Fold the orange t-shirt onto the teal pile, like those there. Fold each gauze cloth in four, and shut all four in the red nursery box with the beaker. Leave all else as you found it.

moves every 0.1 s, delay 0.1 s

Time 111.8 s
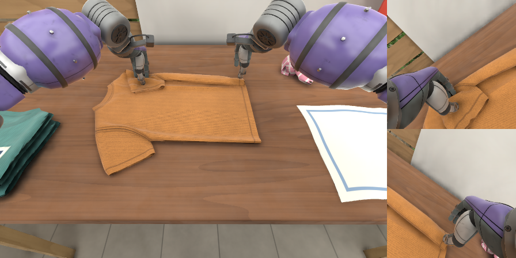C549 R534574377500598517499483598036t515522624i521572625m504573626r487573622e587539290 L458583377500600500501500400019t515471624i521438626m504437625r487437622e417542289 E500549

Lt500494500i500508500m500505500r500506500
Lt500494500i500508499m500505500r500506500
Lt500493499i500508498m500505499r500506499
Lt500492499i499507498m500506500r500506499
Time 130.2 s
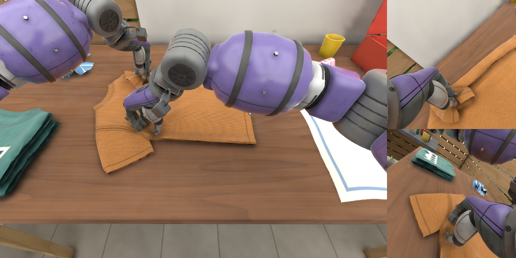C549 R471584323500600500409500541028t515527623i521570625m504569625r487564622e566544297 L462576372500600500481500402000t514462625i522450625m504451625r487453621e414540288 E500549

hold
R501501500t500501500i500499500m500499500 L500500500
R501495500500501500500t500505499i500497500m500498500
R502489500500503500500t500504499
R504484499500506500500t500502500i500499500
R508483498500508500500t500494501i500501500m500502500r500505500
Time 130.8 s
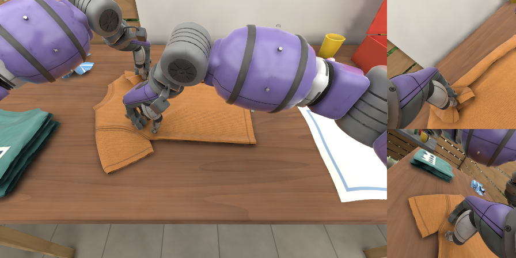C549 R472581323500600500410500544022t515530623i521568625m504567625r487564622e567542297 L462576372500600500480500402000t514462625i522450625m504451625r487453621e414540288 E500549

R513487498500509500500
R519490499500510500500i500501501r500505500
R524493499500512500500
R529494498500513500500
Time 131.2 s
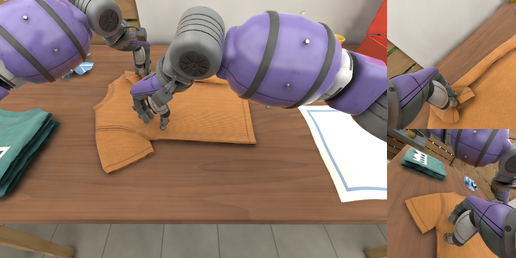C549 R478575322500600500417500556029t515525624i521569625m504569625r487570622e571539296 L462576372500600500480500402000t514462625i522450625m504451625r487453621e414540288 E500549

R532495498500514499500
R533496499500514500500
R533497499499514500500
R533498499499515500500
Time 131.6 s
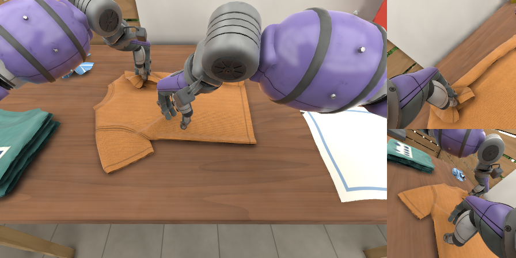C549 R491574322499600501430499571030t515524624i521569626m504569625r487570622e581538293 L462576372500600500480500402000t514462625i522450625m504451625r487453621e414540288 E500549

R532499499500515499500
R530500499500515499500
R528500499500515500500
R528500499500516500500
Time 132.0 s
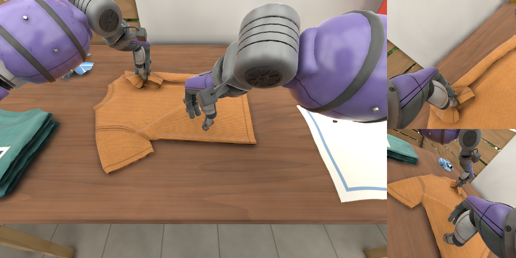C549 R504573321500600500447500585030t515524624i521569626m504569625r487570622e590538288 L462576372500600500480500402000t514462625i522450625m504451625r487453621e414540288 E500549

R528500499500517500500
R529500499500517499500
R528500499499517499500
R527500499499517500500
